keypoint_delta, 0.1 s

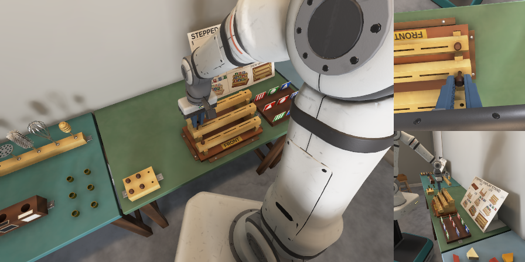R 2 530 387, -1 100 0, -89 0 -47, 14. Camera 673, 0 83 55, 100 0 0

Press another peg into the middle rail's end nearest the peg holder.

R500506500488500494512500506
